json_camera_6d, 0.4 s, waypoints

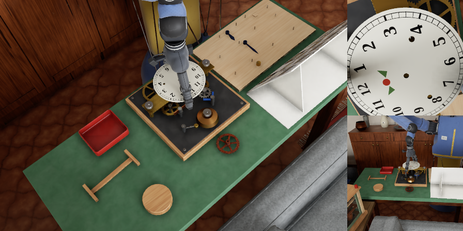R 19 -113 1231, 8 49 87, -31 -81 49, 152, tips 0 -95 175, 15 95 176, -15 94 176. Camera 1929, -10 -53 -84
{"arm": {"position": [0.019, -0.113, 1.231], "rotation": [-0.947, 0.308, -0.090, -0.312, -0.814, 0.490], "gripper": 0.152, "thumb": [0.000, -0.095, 0.175], "index": [0.015, 0.095, 0.176], "middle": [-0.015, 0.094, 0.176]}}

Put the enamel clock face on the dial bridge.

{"arm": {"position": [0.021, -0.115, 1.238], "rotation": [-0.944, 0.318, -0.086, -0.318, -0.815, 0.485], "gripper": 0.152, "thumb": [0.000, -0.088, 0.178], "index": [0.015, 0.088, 0.179], "middle": [-0.015, 0.087, 0.178]}}
